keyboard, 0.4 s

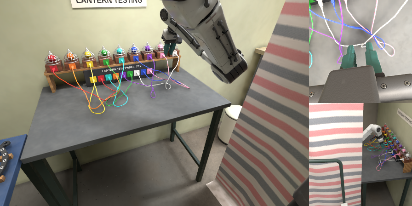R 78 265 888, -15 93 35, 92 0 39, 22. Base. Camera 1309, 1 56 83, 100 -1 0

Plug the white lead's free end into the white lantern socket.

esc
